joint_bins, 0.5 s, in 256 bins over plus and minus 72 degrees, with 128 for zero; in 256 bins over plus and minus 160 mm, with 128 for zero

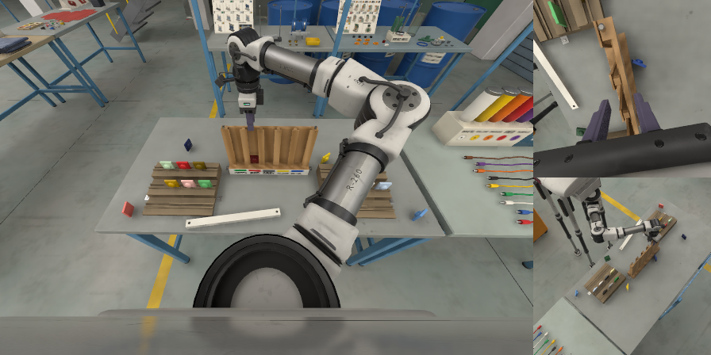R joints 44 107 -86 96 -73 92 -36, 754 54 254, 0 0 -100, 100 -2 0, 36. Torso joints 663. Base. Head 0 54. Camera 243 0 645, 58 0 -81, 0 -100 0

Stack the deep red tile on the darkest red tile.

109 132 128 125 132 129 144 84 128 128 128 128 128 128
